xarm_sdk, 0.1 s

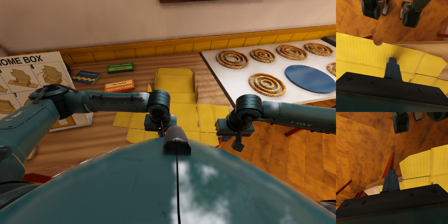R 317 -222 15, 0 -7 -100, 2 100 -7, 0. L 320 40 15, 0 0 -100, 1 100 0, 0. Base. Head 3 55. Camera 101 4 491, 58 3 -81, 5 -100 0
right.set_servo_cartesian([316.5, -221.6, 15.1, -176.0, 0.3, 178.7])
right.set_gripper_position(0)
left.set_servo_cartesian([320.1, 40.1, 14.8, -180.0, 0.1, 179.3])
left.set_gripper_position(0)
base.move(0.0, 0.0, 0.0)
head.move(2.9, 54.6)

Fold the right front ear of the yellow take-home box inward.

right.set_servo_cartesian([316.5, -221.6, 6.1, -176.0, 0.1, 178.7])
left.set_servo_cartesian([320.1, 41.1, 8.9, -180.2, -0.1, 179.3])
left.set_gripper_position(3)
base.move(0.0, 0.1, 0.0)
